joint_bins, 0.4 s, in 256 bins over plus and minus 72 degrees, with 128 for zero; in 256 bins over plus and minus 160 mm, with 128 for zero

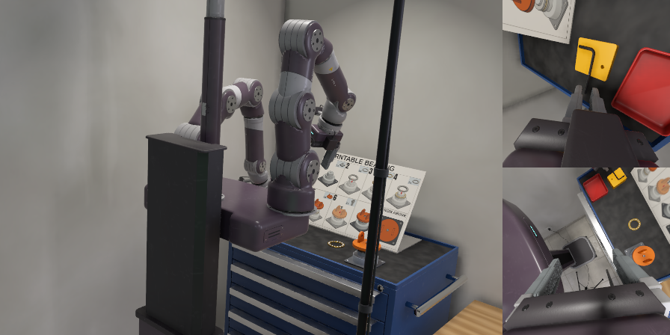R joints -4 -12 6 137 31 49 92, 281 -87 333, 4 39 -92, 95 -30 -8, 94. L joints 9 46 24 100 -7 -21 -87, 526 254 52, 51 4 -86, -86 -7 -51, 18. Torso joints 911. Base. Camera -1048 -1006 701, 73 64 -24, 67 -74 6

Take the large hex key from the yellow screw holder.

128 128 128 128 128 128 128 255 128 136 128 120 128 128 128 48 128 128 128 128
